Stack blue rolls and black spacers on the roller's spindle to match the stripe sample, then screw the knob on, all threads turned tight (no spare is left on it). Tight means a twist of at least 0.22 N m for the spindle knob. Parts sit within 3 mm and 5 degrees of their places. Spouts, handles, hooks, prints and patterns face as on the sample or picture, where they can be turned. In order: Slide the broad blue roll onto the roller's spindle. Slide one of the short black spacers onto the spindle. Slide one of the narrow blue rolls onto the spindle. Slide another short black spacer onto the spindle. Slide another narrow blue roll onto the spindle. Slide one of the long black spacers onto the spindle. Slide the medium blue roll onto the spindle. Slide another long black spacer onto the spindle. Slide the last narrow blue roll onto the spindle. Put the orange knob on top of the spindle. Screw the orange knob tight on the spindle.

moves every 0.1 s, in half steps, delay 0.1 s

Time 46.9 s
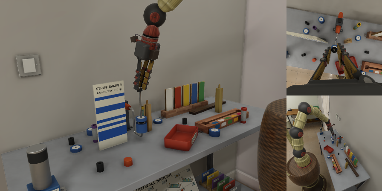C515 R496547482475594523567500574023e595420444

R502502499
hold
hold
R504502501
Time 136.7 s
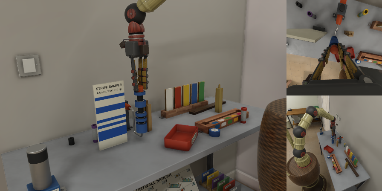C515 R496548483500600500579500561030e584429452

R504496499502610499500
R504496499502610499500
R504496499502610499500
R504496499500610500500
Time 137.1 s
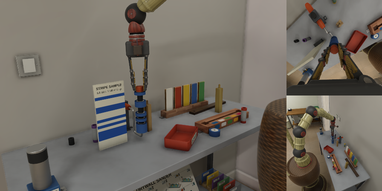C515 R496548483500600500599500484030e584429452

R502496499500612500500
R502496499500612500500
R502496499500610500500
R502496499502610499500
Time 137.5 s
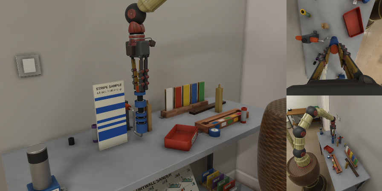C515 R496548483500600500554500416030e584429452

R502496499502612499500
R502496499500612500500
R502496499500612500500
R502496499502610499500
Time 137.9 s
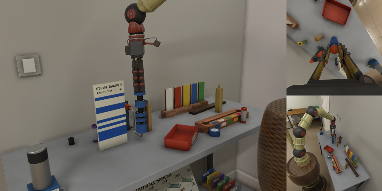C515 R496548483500600500474500404030e584429452

R502496499502610499500
R502496499502612501500
R502496499502612501500
R502496499502610499500
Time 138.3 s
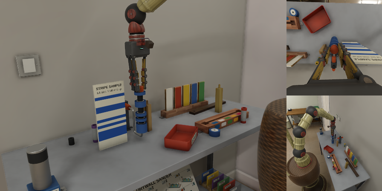C515 R496548483500600500416500446030e584429452

R502496499502610499500
R502496499502612499500
R502496499502612499500
R502496499502610499500
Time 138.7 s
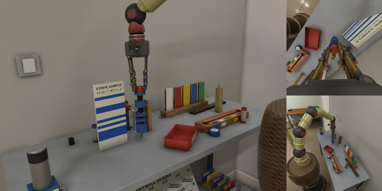C515 R496548483500600500407500536030e584429452

R502496501502610499500
R502496501502612499500
R502496501502612499500
R502496501502610499500
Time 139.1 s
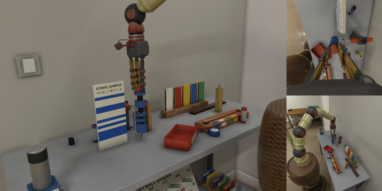C515 R496548483500600500454500589030e584430452

R502496499502602501500
R502496499502566501500
hold
R504496499500498500500
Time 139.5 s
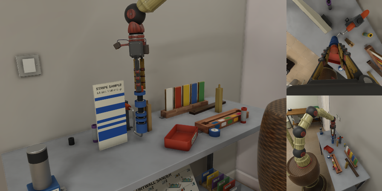C515 R496548483500600500511500599030e584430452

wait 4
R502496499500498500510
hold
hold
hold
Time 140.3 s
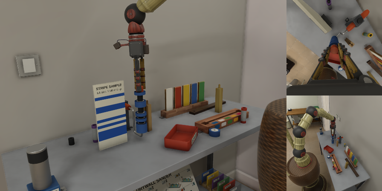C515 R496548483500600500510500599030e584430452

hold
hold
hold
R506496500500472500500
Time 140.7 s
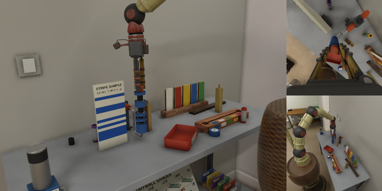C515 R495548483500600500509500600040e584430452

R506496500498432501479
R504496499498408501500
R502496499499406502500
R502498499501432502500
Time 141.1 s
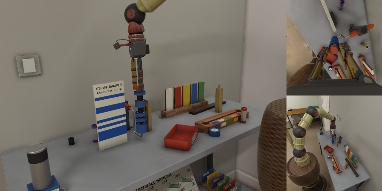C515 R496548483501600499468501595040e584430452

R504496501500470500500
R504496501
hold
hold
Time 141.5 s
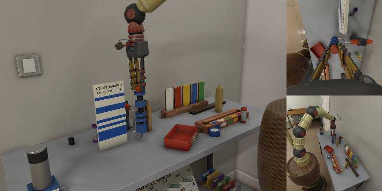C515 R495548483500600500440500580030e584430452

hold
R504496501500520500500
R504496501500540500500
R504496499500548500500
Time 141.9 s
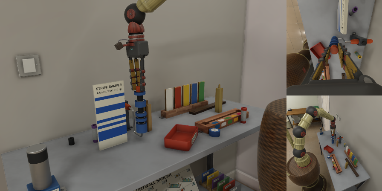C515 R495548483500600500444500583030e584430452

R504496499500548500500
R502496499500546500500
R502496499500544500500
R504496499502530499500
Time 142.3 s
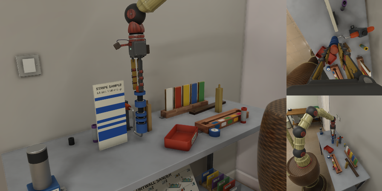C515 R495548483500600499478501598030e584430453

R504496499
hold
hold
R504496499500520500500
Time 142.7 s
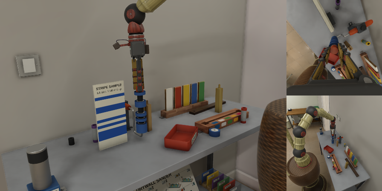C515 R495548483500600500487500599030e584430452

R504496499500536500500
R504496499500544500500
R504496499500542500500
R502496499500526500500
